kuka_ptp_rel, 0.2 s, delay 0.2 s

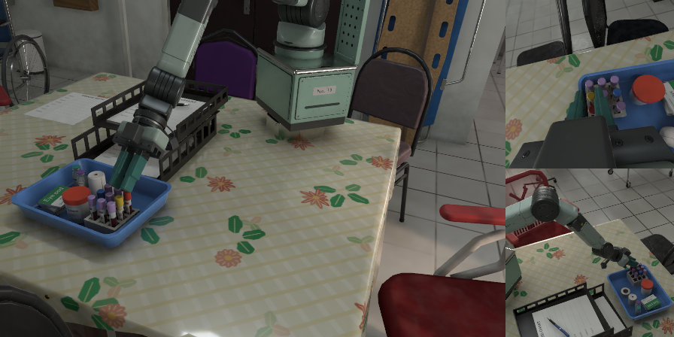R joints -30 63 0 84 -38 -17 28, 602 356 865, 54 51 -67, 68 -73 -1, 18. Camera 663 1093 1316, -37 -78 -50, -92 40 5

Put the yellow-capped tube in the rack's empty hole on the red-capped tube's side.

PTP_REL {A1 9.73, A2 -3.35, A3 15.38, A4 1.42, A5 -3.63, A6 16.75, A7 -3.46}
GRIP(66.4)
